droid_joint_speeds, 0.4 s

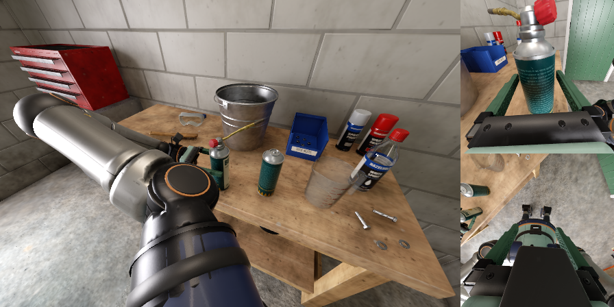R joints 162 -2 -114 55 -17 115 -122, 284 3 1346, 0 0 -100, 0 -100 0, 80. L joints 66 137 -120 107 17 73 -139, 187 454 992, 83 -54 -11, -55 -84 0, 80. Torso joints 330. Camera 71 80 1361, 28 72 -63, 93 -36 0

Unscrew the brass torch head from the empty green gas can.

[0.00, 0.00, 0.00, 0.00, 0.00, 0.00, 0.00, 0.00, 0.01, -0.02, 0.02, 0.07, 0.01, -0.09, 0.00, 0.00, 0.000]
